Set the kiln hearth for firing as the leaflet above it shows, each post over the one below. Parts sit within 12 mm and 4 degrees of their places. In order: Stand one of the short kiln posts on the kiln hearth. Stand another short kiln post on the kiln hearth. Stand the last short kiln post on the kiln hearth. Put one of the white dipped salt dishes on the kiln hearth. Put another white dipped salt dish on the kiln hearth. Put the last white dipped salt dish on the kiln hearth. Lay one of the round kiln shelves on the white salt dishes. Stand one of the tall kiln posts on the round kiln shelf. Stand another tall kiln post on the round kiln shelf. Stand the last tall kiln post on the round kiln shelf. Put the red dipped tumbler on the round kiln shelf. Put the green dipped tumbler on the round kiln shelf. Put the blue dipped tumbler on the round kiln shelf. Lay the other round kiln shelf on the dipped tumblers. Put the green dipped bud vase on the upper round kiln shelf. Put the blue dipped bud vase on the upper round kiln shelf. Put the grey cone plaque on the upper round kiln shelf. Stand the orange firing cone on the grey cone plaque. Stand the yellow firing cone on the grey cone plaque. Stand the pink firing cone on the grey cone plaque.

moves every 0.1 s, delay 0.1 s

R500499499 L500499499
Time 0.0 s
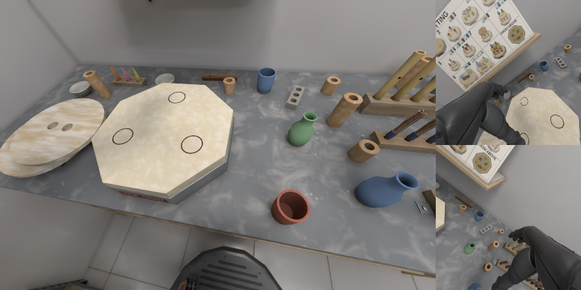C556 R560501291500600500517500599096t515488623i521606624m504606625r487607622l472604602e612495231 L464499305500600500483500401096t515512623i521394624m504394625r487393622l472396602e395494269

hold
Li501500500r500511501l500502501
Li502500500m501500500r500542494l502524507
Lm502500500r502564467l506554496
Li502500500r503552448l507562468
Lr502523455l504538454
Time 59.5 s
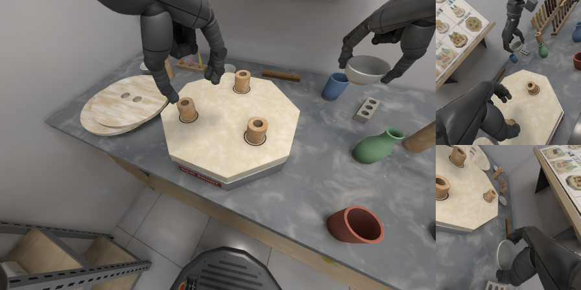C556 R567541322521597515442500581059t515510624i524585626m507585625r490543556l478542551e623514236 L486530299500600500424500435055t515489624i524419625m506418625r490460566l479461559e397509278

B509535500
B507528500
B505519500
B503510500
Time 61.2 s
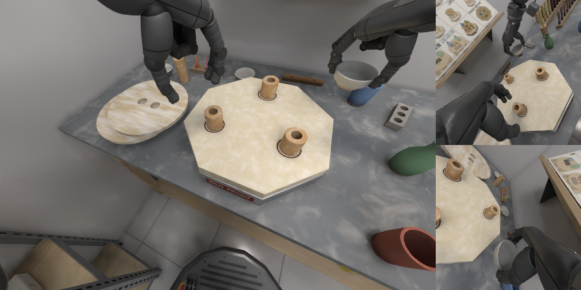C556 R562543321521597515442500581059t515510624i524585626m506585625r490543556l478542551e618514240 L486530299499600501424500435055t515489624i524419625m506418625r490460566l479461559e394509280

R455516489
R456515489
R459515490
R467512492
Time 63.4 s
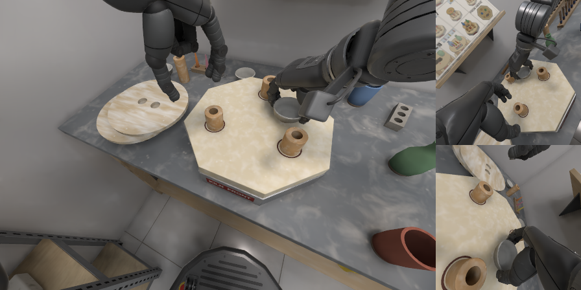C556 R534559314521597515442500581060t515510624i524585626m506585626r490543556l478542551e609511252 L486529302499600501425500434060t515491624i524415625m506415625r490460566l479461559e394509280

Rt500499500i500502500m500502500 L503508542500495500500t500514500i500487500m500486500
Rt500498500i500502500m500502500 L504512548500494500500e511507511
R500498499t500498500i500503500m500503500 L504516550501494500500i500497500e512508512
R500491499t500491500i500508500m500508500r500499504l500499503 L507519550501494500500e516509514
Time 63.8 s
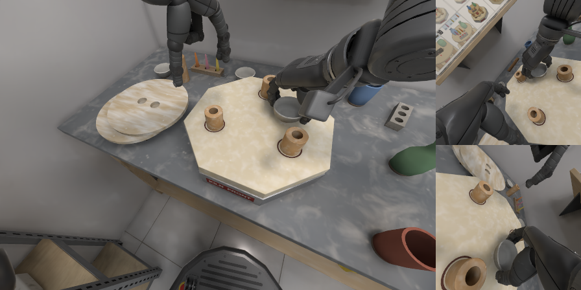C556 R533559314521597515442500581065t515508624i524587626m506587626r490543556l478542551e609511251 L488533319499600500430499429092t515507624i524400625m506400626r490460566l479461559e398511284

R500481498t500491500 L510521549501494500500e518510515
R503477497r500498507l501498506 L513524547500493500500e522510516
R509472497l500499504 L516523547501493499500
R524478493r500500503l500500503 L519523546501493499500
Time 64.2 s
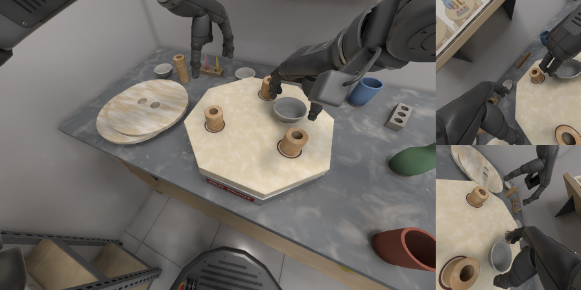C556 R534552313521597515442500581081t515499625i524595626m507595626r490541561l478540555e609509250 L492543339499600499436499423093t515507624i524399626m506399625r490460566l479461559e405515290

R539486489r500500502l500500502 L521523544501494500500
R546491489r500500502 L524523543501493500500
R545492492e522512471 L526523543501493500500e542509514
R535492495r500500502l501500501 L527522542501493499500
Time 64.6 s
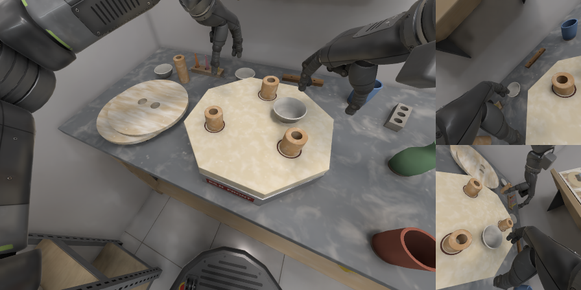C556 R547547311520597515442499581081t515498624i524595626m507595626r490541564l478540558e617512241 L499551355499600499442499418093t515507624i524399626m506399625r490460566l479461559e418520297

R525491497r500499501 L527522541501493499500
R514494498500500499500 L527523538501492500500
Rl500499501 L525522535501492500500
L520519525501493499500
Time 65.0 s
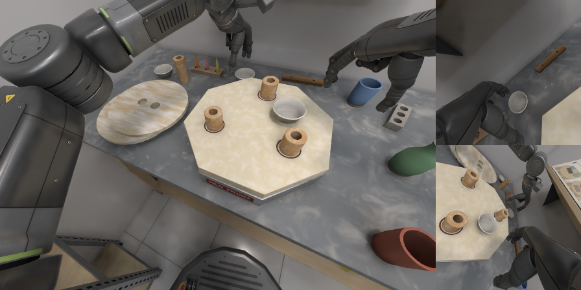C556 R558545310520597515442500581081t515498624i524595626m507595626r490540566l479540559e621514234 L509561372499600499451499413093t515507624i524399626m506399625r490460566l479461559e437524301

R498498499 L513516516501494499500
L506509508
L502503503501498500500
hold
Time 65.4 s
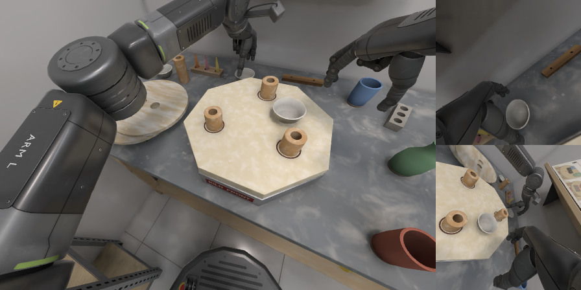C556 R558545309521597515442500581081t515498624i524595626m507595626r490540566l479539560e621514234 L515568380500600500458499409093t515507624i524399626m506399625r490460566l479461559e450529301

hold
L499498498
hold
hold
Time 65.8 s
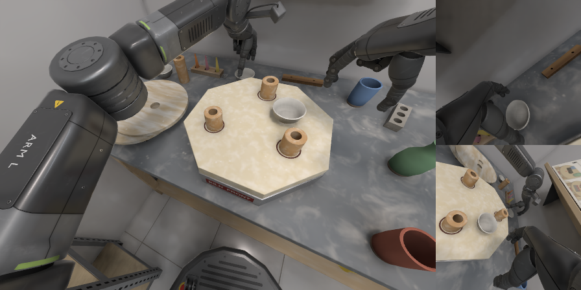C556 R558545310521597515442500581081t515498624i524595626m507595626r490540566l479539560e621514234 L515568380500600500459500409093t515507624i524399626m506399625r490460566l479461559e451529301

hold
hold
R498499499 L497499499
hold
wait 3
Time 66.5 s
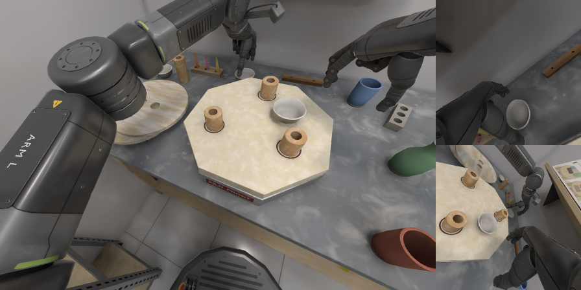C556 R558545310521597515442500581081t515498624i524595626m507595626r490540566l479539560e621514234 L515568380500600500459500409093t515507624i524399626m506399625r490460566l479461559e450529302

L499507499500500499500t500495500i499505500m500505500
L500516499
L500523499i500504500
L500521498t500496500i500504500m500505500e499509502
L499512498t500496500i500504500m500505500e500504501
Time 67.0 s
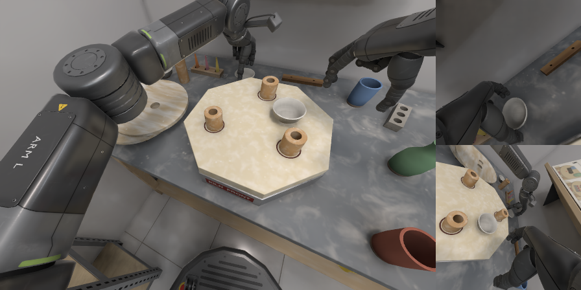C556 R558545310521597515442500581081t515498624i524595626m507595626r490540566l479539560e621514234 L515573381500600500459500409083t515502625i523404626m506403625r490460566l479461559e449532302

L498504499t500496500i500504500m500505500
Lt500496500i500504500m500505500
Lt500496500i500504500m500505500
Lt500496500i500504500m500505500
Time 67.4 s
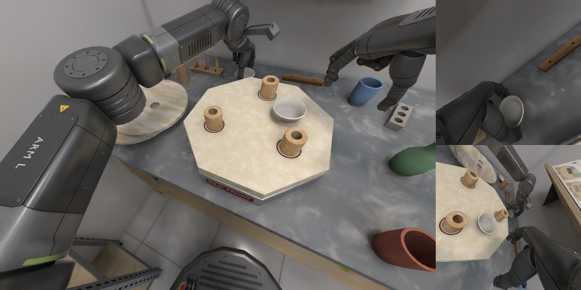C556 R558545309521597515442500581081t515498624i524595626m507595626r490540566l479539560e621514234 L515577380500600500459500409073t515498625i524409626m506410625r490460566l479461559e448532302

Lt500496500i500504500m500505500
Lt500496500i500504500m500505500
Lt500496500i500504500m500505500
Lt500501500i500504500m500500499
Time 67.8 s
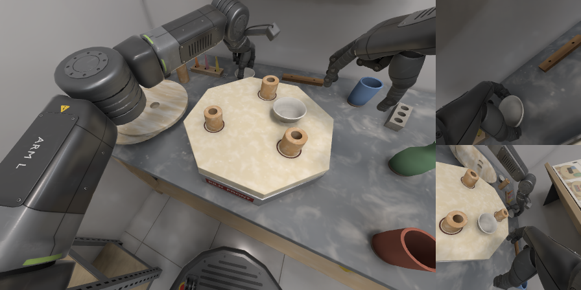C556 R558545309521597515442500581081t515498624i524595626m507595626r490540566l479539560e621514234 L515577380500600500459500409064t515494624i523414626m506415626r490460566l479461559e448532302

Li500504500m500499500
Lt500497500i500500499m500502500
Lt500491500i500501500m500505500r500500499l500500499
Lt501486500i500503500m500507499r500500497l501500497
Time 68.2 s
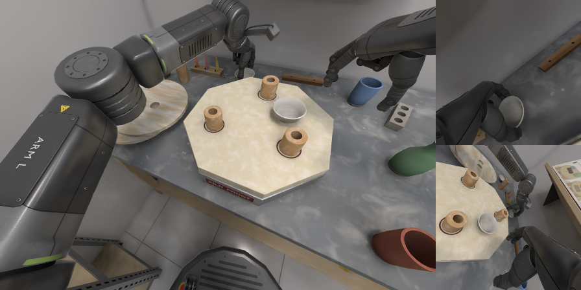C556 R558545309521597515442500581081t515498624i524595626m507595626r490540566l479539560e621514234 L515577380500600500459500409064t515495624i524417626m506415625r490460566l479461559e448532302

Li500505500
Lt500488500i499506500m500507499r500500497
Lm500508499r500500497l500500498
L499497498l500500498
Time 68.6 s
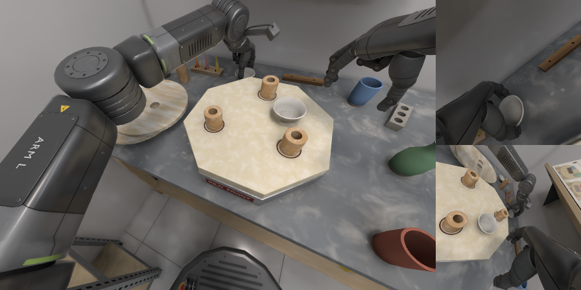C556 R558545309521597515442500581081t515498624i524595626m507595626r490540566l479539560e621514234 L515577380500600500459500409060t515492625i524416625m506416625r490460563l479461557e448532302

L498489498r500500497l500500498
L496479496m500507499r500500497l500499498
L491469491
L485464484r500499498l500499498
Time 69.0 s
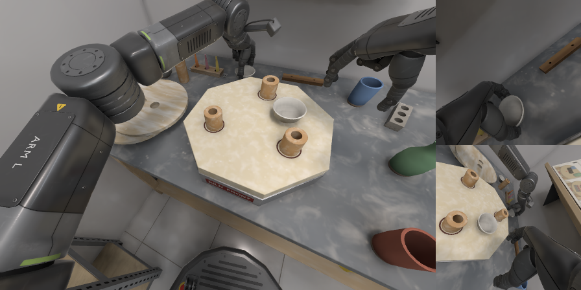C556 R558545309521597515442500581081t515498624i524595626m507595626r490540566l479539560e621514234 L515574380500600500459500409060t515492625i523417626m506416626r490460559l479460554e448530302

L480462476
L478464468e464478495
L480467461r500499499l500499499e463477492
L484472456
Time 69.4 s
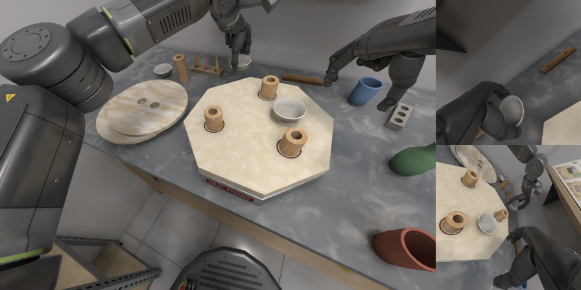C556 R558545309521597515442500581081t515498624i524595626m507595626r490540566l479539560e621514234 L508560371500600501459501409060t515492625i523417626m506416626r490460558l478459552e436523301

L489478452
L493484449r499499499
L496490446e479488491
L499495446e484489492
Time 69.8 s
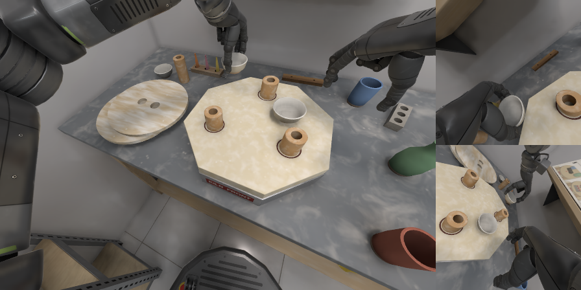C556 R558545309521597515442500581081t515498624i524595626m507595626r490540566l479539560e621514234 L504551353501600501459501409060t515492625i523417626m506416626r490459557l478458551e422516297

L501501448e488492493
L502507454e492496496
L502511465
L501512476
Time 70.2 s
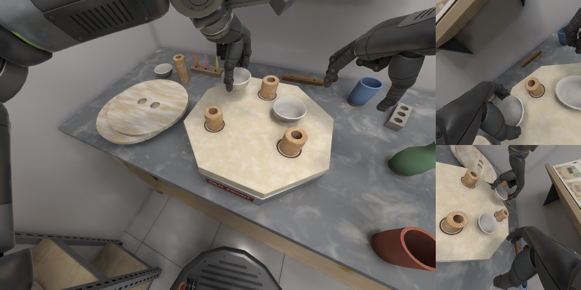C556 R558545310521597515442500581081t515498624i524595626m507595626r490540566l479539560e621514234 L504551333501600501459501409060t515492625i523417626m506416626r490458556l478458551e416512294

L500509488
hold
hold
hold
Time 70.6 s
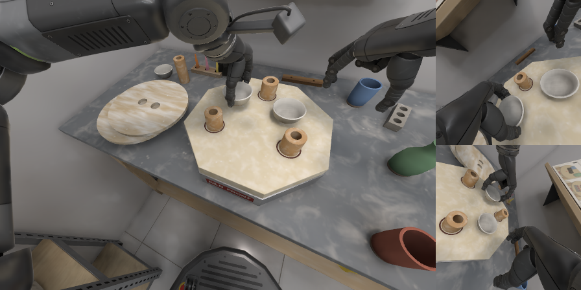C556 R558545310521597515442500581081t515498624i524595626m507595626r490540566l479539560e621514234 L505555327500600500459500409060t515492625i523417626m506416626r490458556l478458551e415513294

L500499499
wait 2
L500500500
hold
L500499499
